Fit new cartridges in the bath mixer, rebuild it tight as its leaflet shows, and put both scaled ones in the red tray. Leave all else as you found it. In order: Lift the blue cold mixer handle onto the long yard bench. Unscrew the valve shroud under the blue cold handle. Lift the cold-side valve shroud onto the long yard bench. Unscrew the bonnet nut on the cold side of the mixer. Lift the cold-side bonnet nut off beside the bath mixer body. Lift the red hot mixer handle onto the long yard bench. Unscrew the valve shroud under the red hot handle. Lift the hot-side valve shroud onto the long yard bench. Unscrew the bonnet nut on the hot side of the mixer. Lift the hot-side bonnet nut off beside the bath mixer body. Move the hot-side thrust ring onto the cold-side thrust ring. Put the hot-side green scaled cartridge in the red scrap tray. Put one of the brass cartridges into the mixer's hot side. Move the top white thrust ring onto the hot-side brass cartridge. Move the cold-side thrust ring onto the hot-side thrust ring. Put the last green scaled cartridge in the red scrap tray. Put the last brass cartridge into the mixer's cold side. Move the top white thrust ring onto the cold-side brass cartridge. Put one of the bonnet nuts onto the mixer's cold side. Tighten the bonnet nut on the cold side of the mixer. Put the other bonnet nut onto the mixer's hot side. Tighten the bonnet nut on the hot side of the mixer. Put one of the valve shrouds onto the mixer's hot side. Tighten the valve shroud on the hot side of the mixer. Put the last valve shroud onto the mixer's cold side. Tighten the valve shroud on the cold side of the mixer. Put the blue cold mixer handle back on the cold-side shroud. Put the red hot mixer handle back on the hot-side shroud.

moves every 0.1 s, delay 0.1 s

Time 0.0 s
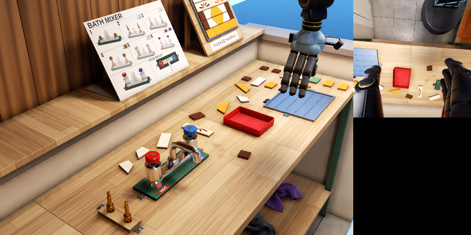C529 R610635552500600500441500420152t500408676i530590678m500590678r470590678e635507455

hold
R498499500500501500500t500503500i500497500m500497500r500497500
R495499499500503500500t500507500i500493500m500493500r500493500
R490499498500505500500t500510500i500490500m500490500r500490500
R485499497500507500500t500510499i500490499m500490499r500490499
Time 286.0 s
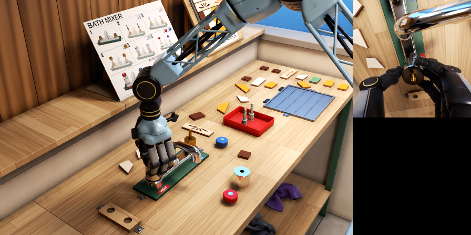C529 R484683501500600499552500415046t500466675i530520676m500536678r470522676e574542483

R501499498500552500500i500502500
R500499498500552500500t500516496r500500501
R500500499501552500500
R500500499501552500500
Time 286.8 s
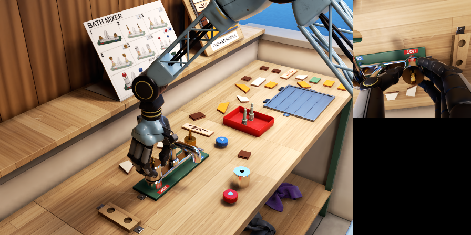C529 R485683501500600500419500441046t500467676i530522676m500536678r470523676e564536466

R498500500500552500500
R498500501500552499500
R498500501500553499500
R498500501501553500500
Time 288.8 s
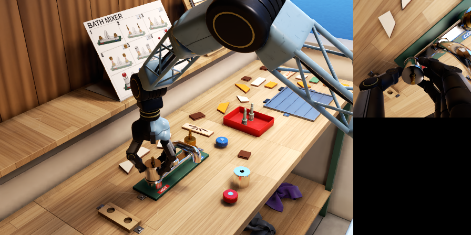C529 R484683501500600500600500507046t500466676i530523677m500535678r470522676e535543424

R502501500499550500500t500506499m500494499
R502501499499549500500t500499500i500501500m500500501
R502501499500544500500m500501500r500501500
R501501499500527500500i500502500
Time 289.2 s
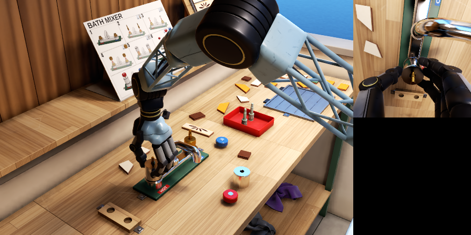C529 R484683501500600500580500440049t500464676i530523677m500536679r470522676e530548417

R501501500500510500500t500500499i500502500m500501500r500502500
R501500501t500499500i500503500m500502500r500503500
Rt500496500i500507501m500506500r500508501e498504496
Rt500492500i500514501m500507500r500514502
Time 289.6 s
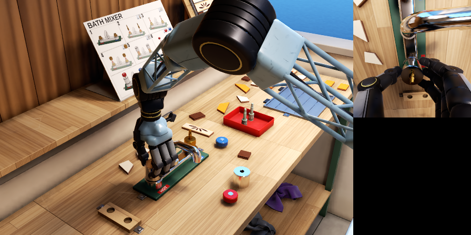C529 R484683501499600500570500429052t500462676i530526677m500538679r470525676e528550415

Ri500513501m500505500r500513502
Rt500496500m500501500r500509501
R500500500500495500500t500501500m500499499r500505500
R500500500500478500500m500498499r500503500
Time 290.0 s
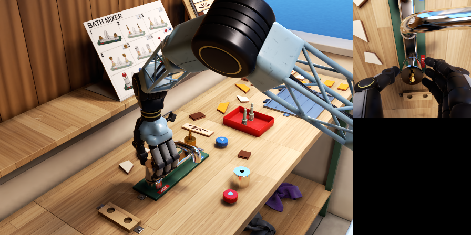C529 R484683501500600500570500429064t500456676i530539678m500543679r470538678e528551414

R500500500500461500500
R500499501500453500500i500501500m500499500
R500499500500451500500
R500499500501451500500
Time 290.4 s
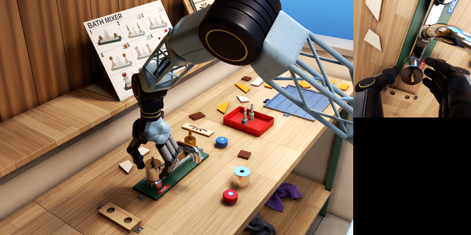C529 R484683501500600500597500476060t500457676i530540678m500541678r470540678e531547419

R501500500500451500500
R500499500500451500500
R500500500500450500500
R500499500500450501500
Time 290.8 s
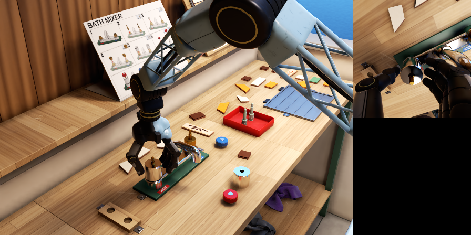C529 R484683501500600500589499546060t500457676i530540678m500541678r470540678e537542426

R501500500500449500500
R500499501500449500500
R500499500500449500500
R500499500499449500500
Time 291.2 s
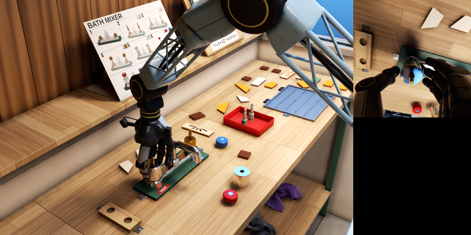C529 R484683501500600500534499594060t500457676i530540678m500541678r470540678e542538435

R500500500499449500500
R500500500500449500500
R500500500500449501500
R501499500500449500500
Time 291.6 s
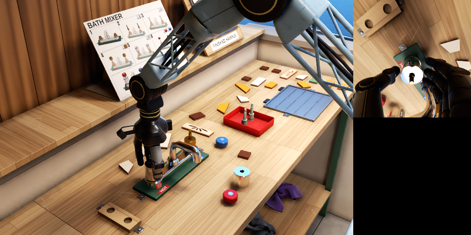C529 R484683501500600500461500592060t500457676i530540678m500541678r470540678e548536443

R501500501500449500500
R500500500500449500500
R500499500500449500500
R500499500500449500500
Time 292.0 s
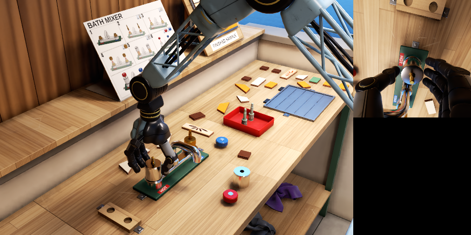C529 R484683501500600500409500541060t500457676i530540678m500541678r470540678e554535452

R500500500500449500500
R501500500500449500500
R501500500499449500500
R500500500500449500500
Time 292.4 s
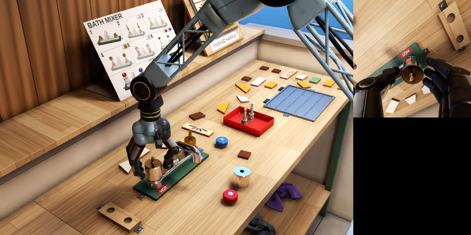C529 R484683501500600501405500468060t500457676i530540678m500541678r470540678e560535460

R500500501500449500500
R500500500500449500500e511504518
R501500500500449500500
R500500500500449500500
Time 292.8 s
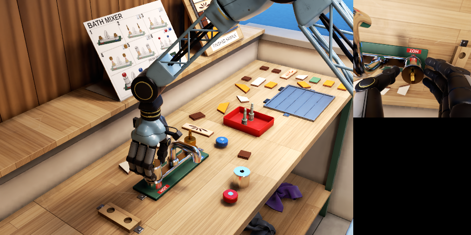C529 R484683501500600500452500412060t500457676i530540678m500541678r470540678e565536469

R500500500500449500500
R500500500500449500500
R500500500500450500500
R500500500500451500500
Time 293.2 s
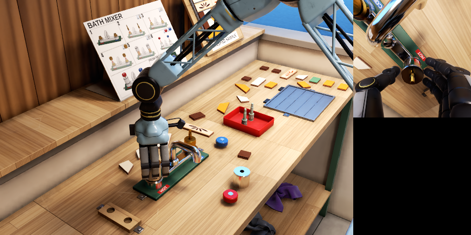C529 R484683501500600500525500403060t500457676i530540678m500541678r470540678e570539477

R500500500500451500500t500502500i500498500m500498500r500498500
R501501500500451500500t500506500i500495500m500495500r500495500
R500500500500451500500t500509500i500492500m500492500r500492500
R500500500500463500500t500511500i500490500m500489500r500490500
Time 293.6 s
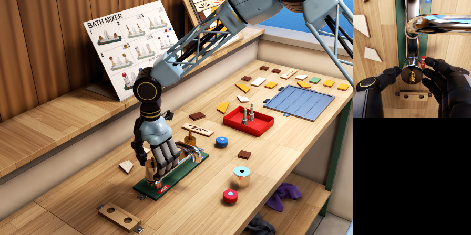C529 R484683501500600500582500443054t500460676i530537678m500538678r470537678e575543485

R500500500500483500500t500507500i500494500m500493500r500494500
R500500500500496500500t500506499i500500499m500498500r500500499
Rt500514496i500498499m500494498r500498499
Rt500522493i500494498m500489497r500494498
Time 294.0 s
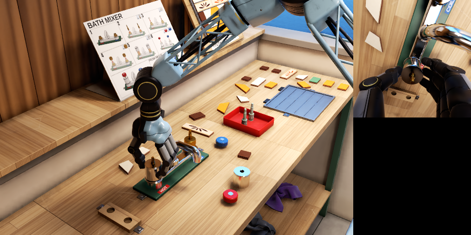C529 R484683501500600500594500465048t500464676i530531677m500535679r470531677e578546489

R501500499500513500500
R502500499500532500500t500522493i500492499m500484497r500492499
R502500499500545500500i500494499m500483496r500494499
R502500499500550500500
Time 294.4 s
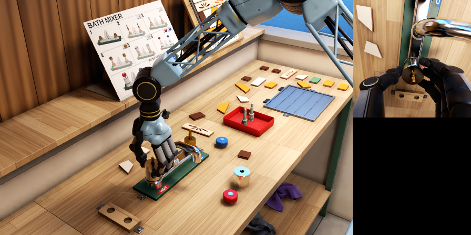C529 R484683501500600500574500433046t500467676i530522676m500536678r470523676e575544485

R502500499500551500500t500522493m500482496
R501500498500551500500
R501500498500552500500t500521493
R501500498500552500500
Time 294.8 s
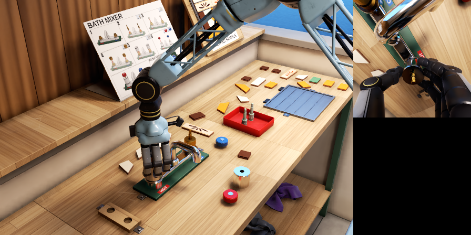C529 R484683501500600500520500402045t500467675i530521675m500536678r470523676e571540479

R500500498500552500500
R500500498500552500500
R499500499501553500500
R499500499501553500500
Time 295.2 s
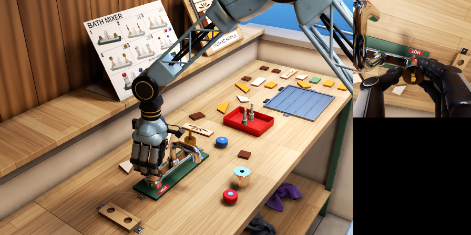C529 R485683501500600499440500420045t500468675i530521675m500537678r470523676e565537468

R498500499500552500500
R498500500500552500500
R498500500501553500500
R498500500501553500500
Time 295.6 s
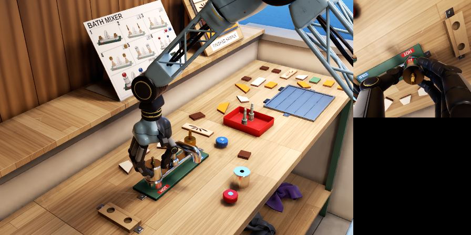C529 R485683501500600499404500472045t500468675i530521675m500537678r470523676e561535462

R498500501500552500500
R498500501500552500500
R498500502500553499500
R498500502500553499500
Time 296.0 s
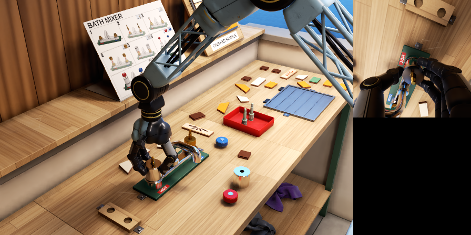C529 R485683500500600499415500553045t500468675i530521675m500537678r470523676e554535452

R499500503500552500500
R499500503501552500500
R500500503500553499500
R500500503500553499500
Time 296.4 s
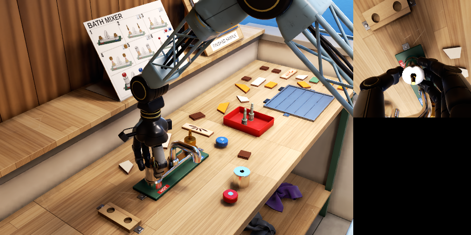C529 R484683500500600500465500594045t500468675i530521675m500537678r470523676e550535445

R501500503500552500500
R501500503500552500500
R502500503500553500500
R502500503500553499500
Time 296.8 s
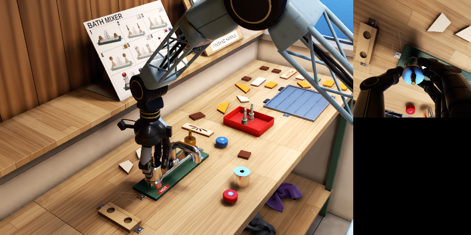C529 R484683500500600500546500589045t500468675i530521675m500536678r470523676e542538435

R503500502500553500500e484510478
R503500502499552500500
R503500502499551500500
R503500501500551500500t500520494m500480495
